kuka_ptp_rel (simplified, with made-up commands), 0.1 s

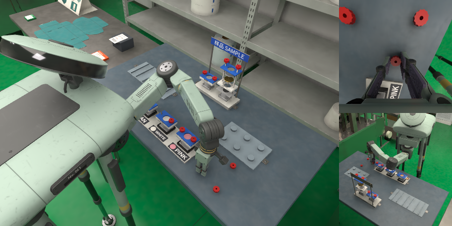R joints 1 106 78 123 70 91 -34, 385 -351 20, 0 0 -100, -100 3 0, 23. Torso joints 577. Base. Camera -110 -538 899, 55 40 -73, 59 -81 0

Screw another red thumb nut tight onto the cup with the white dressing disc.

PTP_REL {A1 -0.02, A2 0.23, A3 -0.40, A4 -0.19, A5 -0.41, A6 0.25, A7 0.08}
GRIP(15.5)
